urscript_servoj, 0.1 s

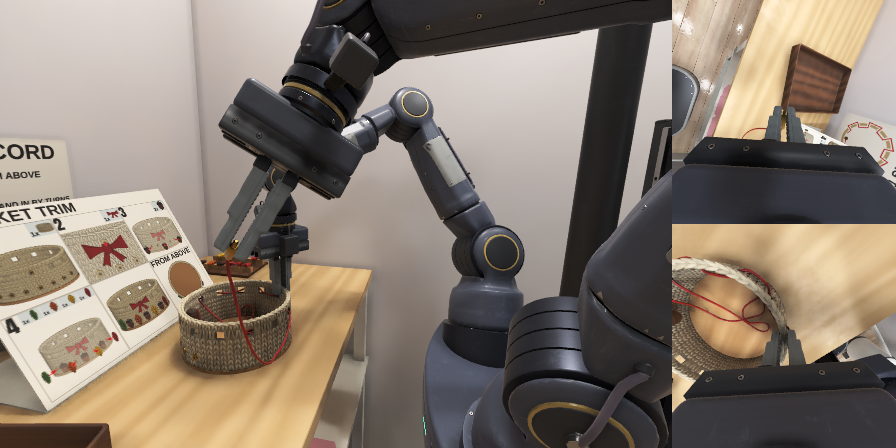R joints -16 33 9 92 -25 67 -108, 466 -80 87, -1 0 -100, -58 -81 1, 10. L joints -15 -13 12 110 -46 80 -37, 357 272 277, 40 36 -84, 80 31 52, 7. Torso joints 402. Base. Camera 213 520 347, 22 -95 -20, -97 -23 1
servoj([-0.2808, 0.5778, 0.1596, 1.6028, -0.4437, 1.1619, -1.8782]) # right
rq_move(231) # right
servoj([-0.2651, -0.2232, 0.2017, 1.9182, -0.8078, 1.4004, -0.6391]) # left
rq_move(239) # left
set_torso([0.402])
set_base([0.000, 0.000, 0.0000])

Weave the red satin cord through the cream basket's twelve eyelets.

servoj([-0.2084, 0.6173, 0.2146, 1.5259, -0.4828, 1.2016, -2.1835]) # right
rq_move(255) # right
servoj([-0.2604, -0.0936, 0.2291, 1.9731, -0.7609, 1.3442, -0.4138]) # left
rq_move(255) # left
set_base([0.000, 0.000, 0.0001])
